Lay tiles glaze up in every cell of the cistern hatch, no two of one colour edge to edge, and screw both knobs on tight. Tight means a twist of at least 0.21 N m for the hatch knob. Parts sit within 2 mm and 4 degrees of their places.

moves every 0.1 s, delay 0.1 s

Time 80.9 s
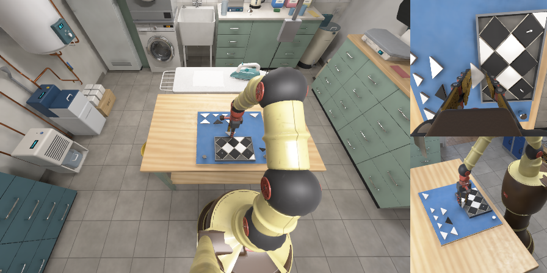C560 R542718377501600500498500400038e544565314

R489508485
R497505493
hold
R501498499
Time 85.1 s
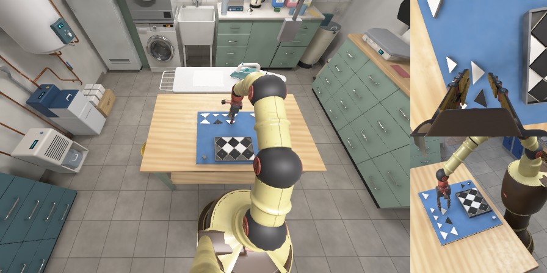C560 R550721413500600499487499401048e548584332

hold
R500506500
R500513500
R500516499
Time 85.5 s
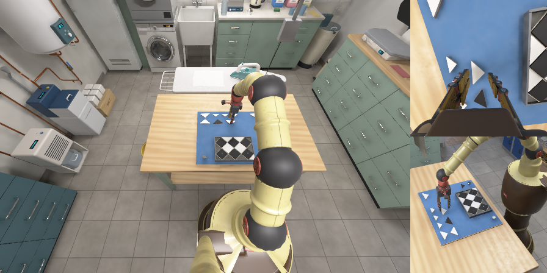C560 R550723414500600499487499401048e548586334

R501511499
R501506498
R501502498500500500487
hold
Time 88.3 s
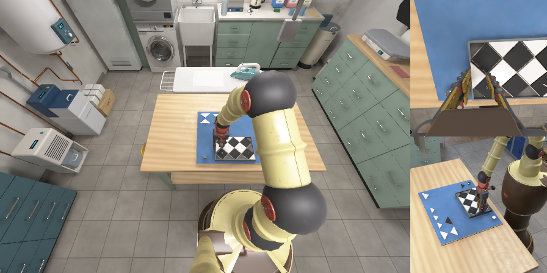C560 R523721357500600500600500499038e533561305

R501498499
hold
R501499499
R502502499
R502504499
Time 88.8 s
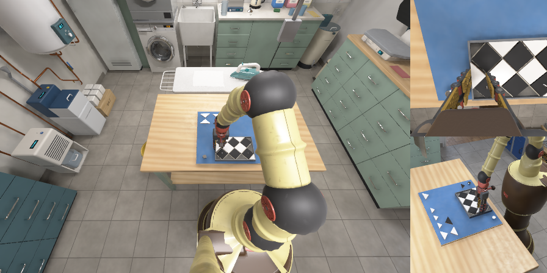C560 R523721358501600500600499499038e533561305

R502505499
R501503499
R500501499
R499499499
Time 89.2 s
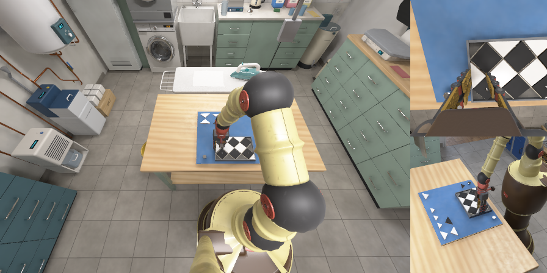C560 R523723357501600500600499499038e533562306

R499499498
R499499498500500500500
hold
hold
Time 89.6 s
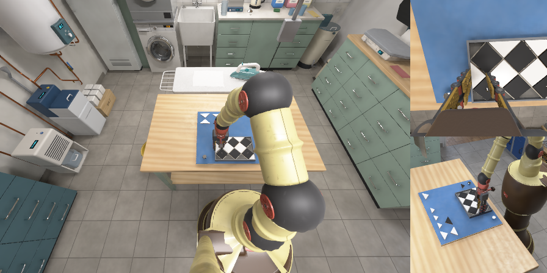C560 R522723358501600500600499499038e532562306

R500499499500500501514
R500499499500500501506
hold
hold
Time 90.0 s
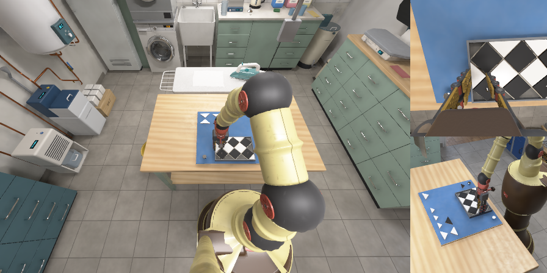C560 R522723358501600500600499498041e532563307

R501498499
R502491498
R501485500500501500491
R501483508500506500500
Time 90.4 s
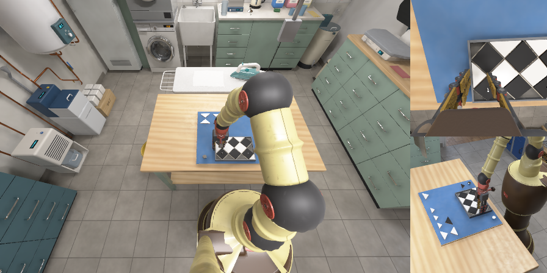C560 R523722357501600500600499498043e533561305

R500486519500512500500
R500491537500522500500
R500496550500530500500
R501498556500535500500
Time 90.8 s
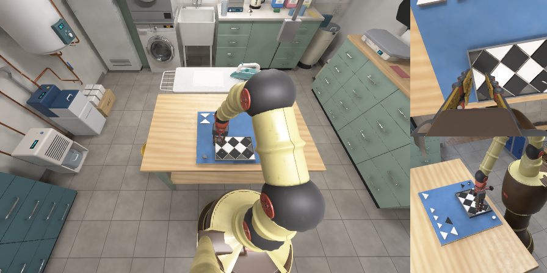C560 R522717369501600500597499476035e533563311

R501498556500536500500
R500497555501535501500
R500497555501535500500
R500498555501535500500
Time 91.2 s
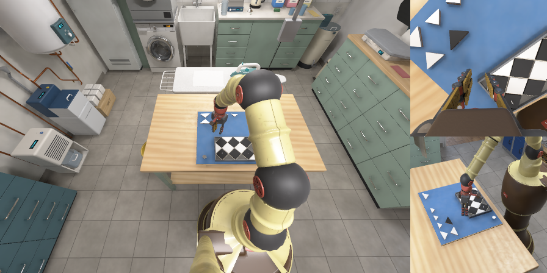C560 R523717392500600498573499431035e534573322

R500498556502535500500
R500498555502535500500
R500498554501534500500
R500502549501531500500
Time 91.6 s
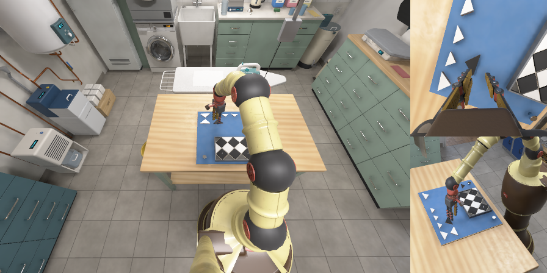C560 R523717415501600498530498405035e534585334

R501506542502527500500
R501509529502519500500
R501508516502511500500
R501505505
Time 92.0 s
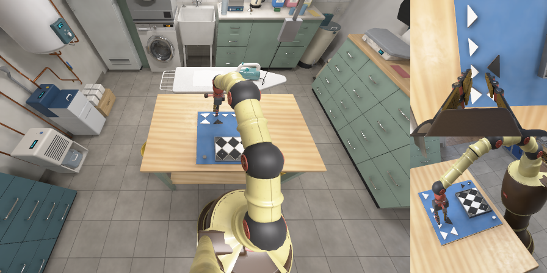C560 R523721431501600498496498400035e534597341

hold
hold
hold
hold
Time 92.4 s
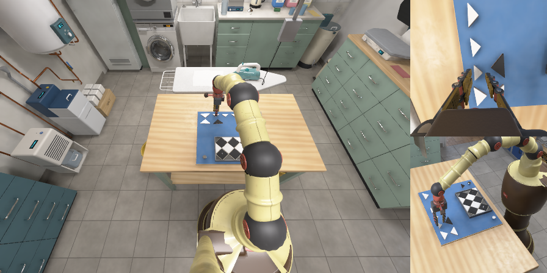C560 R523722432501600500494500400035e534597341

hold
R502499499
hold
hold
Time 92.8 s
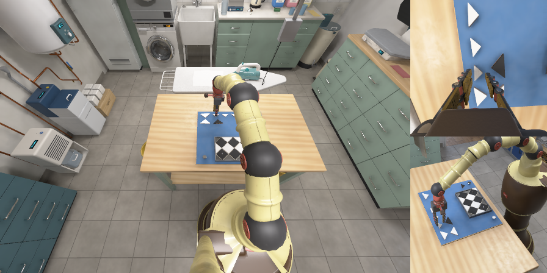C560 R523722432501600500495500400035e534598341

hold
R501505499
R500512499
R501515498
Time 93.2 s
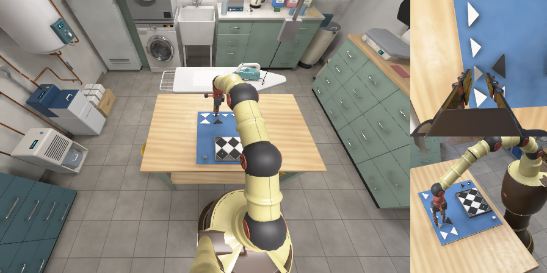C560 R523725432501600500495500400035e534599342

R501511499
R501505499
R501502499500501500487
hold
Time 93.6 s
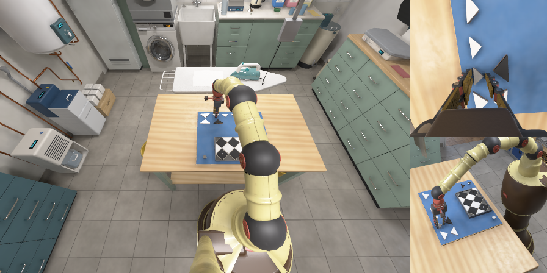C560 R523729432501600500494500400035e533602343

hold
hold
hold
hold
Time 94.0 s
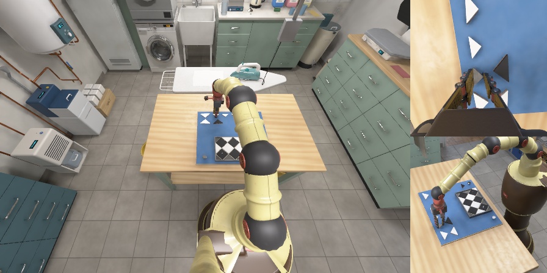C560 R523729432501600499494500400026e533602343

hold
R501498498500499501495
R501496498
R501487499500500500500
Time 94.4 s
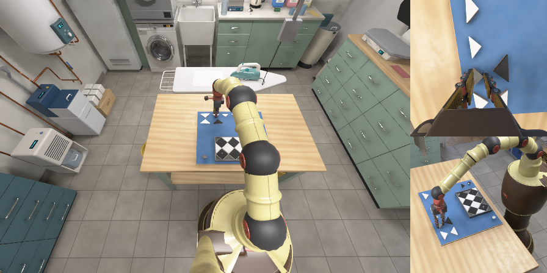C560 R523729432500600499495499400026e534602343

R501477497
R500470489500503500500
R500471476500505500500
R501480459500509500500
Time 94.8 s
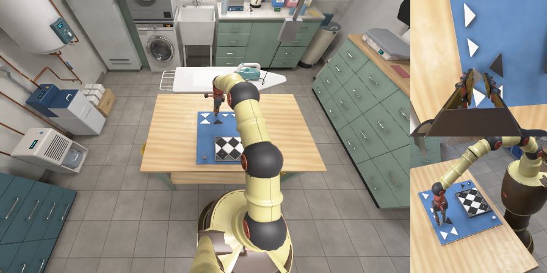C560 R523719427501600500491500400026e534592338

R501491445499512500500
R500498437499514500500
R500499437499514500500
R500499438499514500500
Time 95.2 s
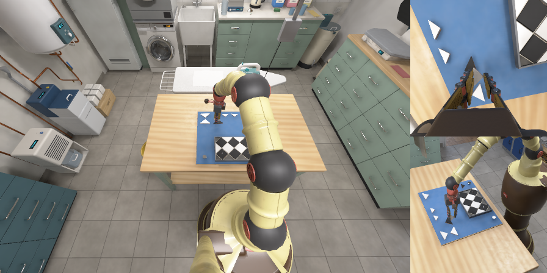C560 R522717404501600501472501404026e533576326

R500500438499514500500
R500499438499514500500
R501499437499514500500
R500498437499513501500
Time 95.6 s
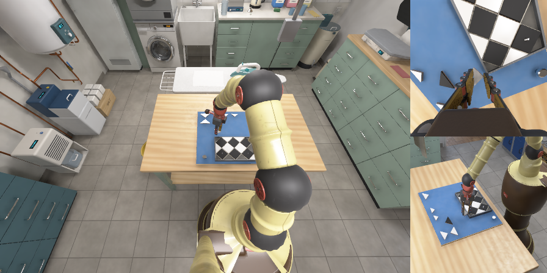C560 R522717379501600501454501411026e533565313

R500499437499513501500
R500499438499514500500
R500500439499514500500
R500502444499512500500
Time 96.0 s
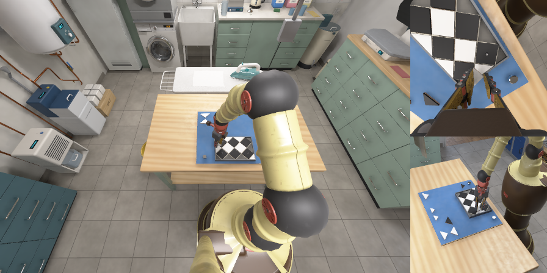C560 R521717354500600501437501422026e533558300

R501504453499510500500
R501507467499508500500
R501508481
R501505492499502500500
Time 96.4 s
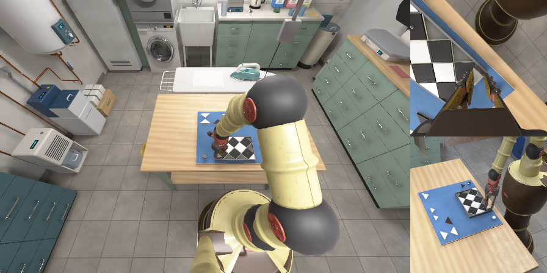C560 R520720340501600500429501430026e532556296

R501501497
hold
hold
hold
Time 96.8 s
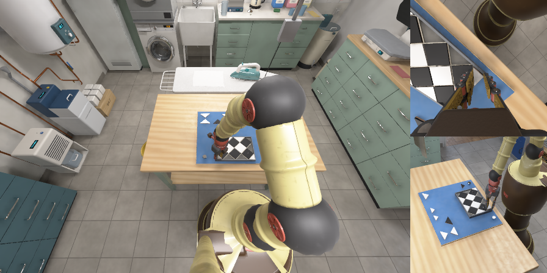C560 R520721339501600500428500430026e532556295

hold
R502502500
R502505501
R502505500
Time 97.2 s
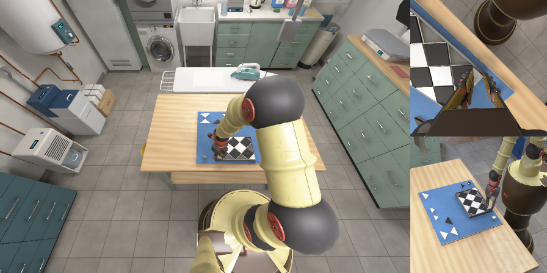C560 R521722339501600499428500430026e532557297

R501503499
R500501497
R499499496
hold
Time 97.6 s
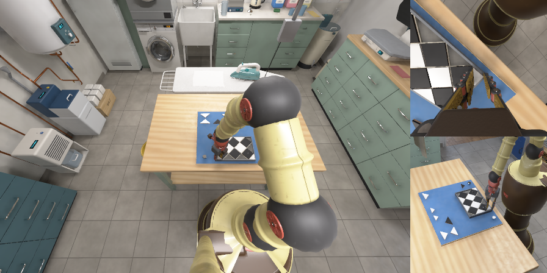C560 R520723339501600500428500430026e531558297

R500499498
hold
hold
R501499498500500501514
R501499498500500501506
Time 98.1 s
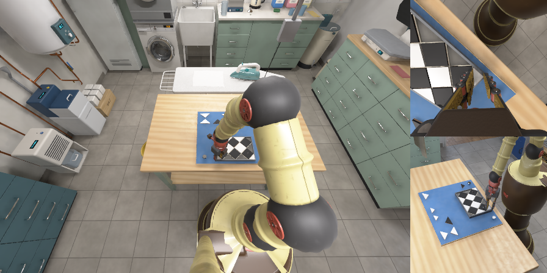C560 R520723339501600500428501430026e531558297

hold
hold
hold
hold
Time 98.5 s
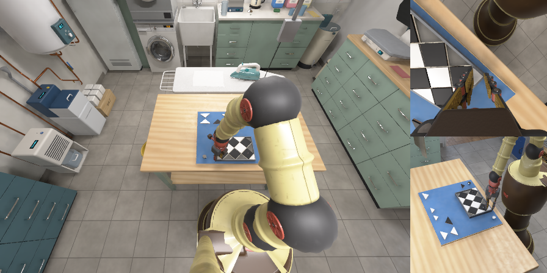C560 R520723339500600500428500430032e531558297

R501495500
R501488500
R502483505500498500504
R504484514500496500500
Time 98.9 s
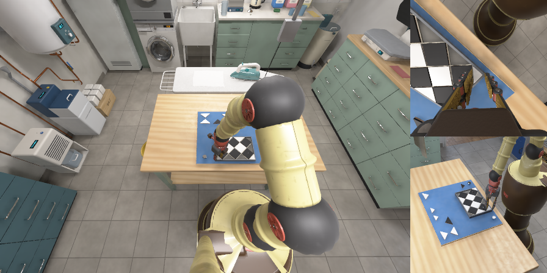C560 R520720339500600500429500430032e532556295

R507488530500492500500
R511494547500488500500
R514498558500486500500
R515499562500485500500
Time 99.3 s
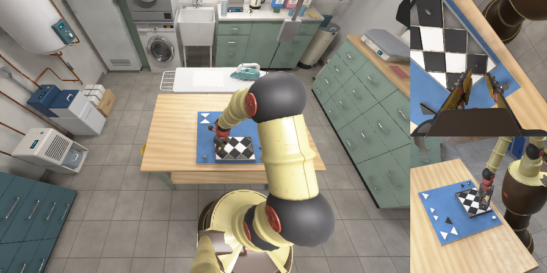C560 R524717357500600499440500420036e535559303

R514498561500484500500
R514497560501484500500
R514497559501484500500
R514497560501484499500
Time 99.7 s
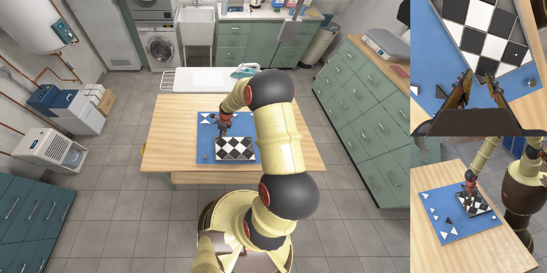C560 R530717382500600498460498408036e538567315

R514498561501484499500
R514498561502485500500
R514498560502485500500
R514497560502485500500
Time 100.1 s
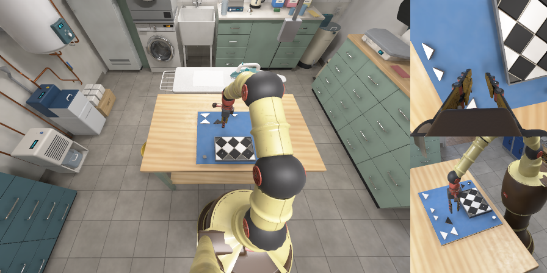C560 R536717407500600499482499402036e541578328

R514500557501485500500
R512503550501487500500
R509507538501490500500
R506509524502494500500
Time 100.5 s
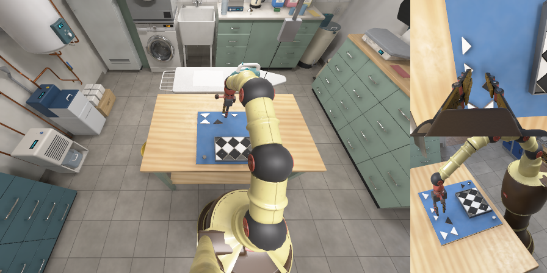C560 R541719428501600498500498400036e543593339

R503508511502497500500
R501503502
hold
R501498499
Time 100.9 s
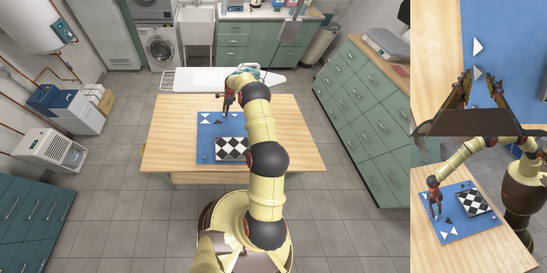C560 R542722431501600499503499400036e543596341

hold
R501503499
R500510499
R500514498
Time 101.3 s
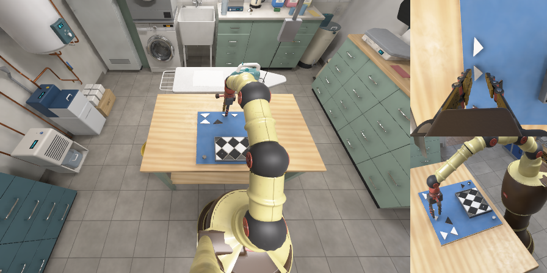C560 R542724432501600500503499400036e543598342

R501513499
R501508499
R501504498
R501500498500500500487
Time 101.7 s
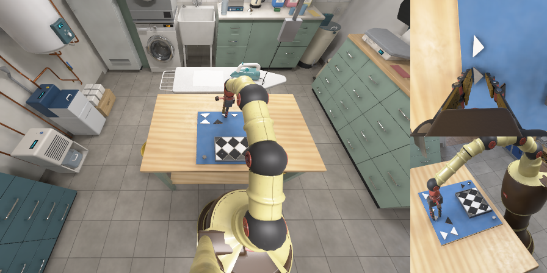C560 R542728431501600499503499400036e543601343

hold
hold
hold
hold
hold
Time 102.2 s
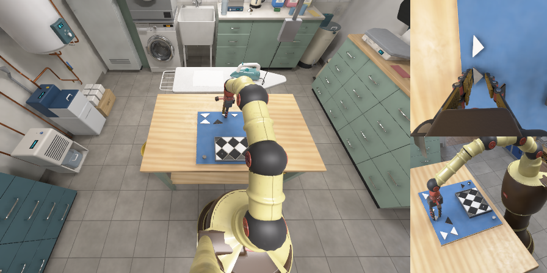C560 R542728431501600499503499400028e543601343

hold
hold
R501493498500500501495
R501483498
